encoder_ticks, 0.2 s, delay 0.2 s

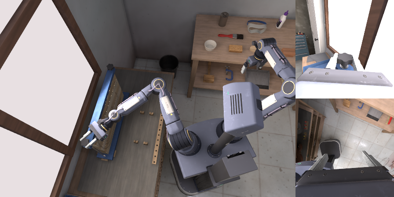R joints 9 -1 -4 98 -20 79 -10, 355 -371 400, 0 0 -100, 0 -100 0, 110. L joints 0 73 -112 104 -6 7 81, 179 727 425, -45 89 -7, 89 45 0, 44. Torso joints 594. Base. Camera -218 361 1517, 46 -4 -89, -26 -96 -9
2152,2032,1998,3164,1822,2948,1929,110,2049,2883,774,3235,1983,2127,2970,44,594,0,0,2048

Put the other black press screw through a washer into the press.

2153,2032,1998,3164,1822,2948,1929,110,2049,2882,774,3235,1982,2128,2969,62,594,0,0,2048
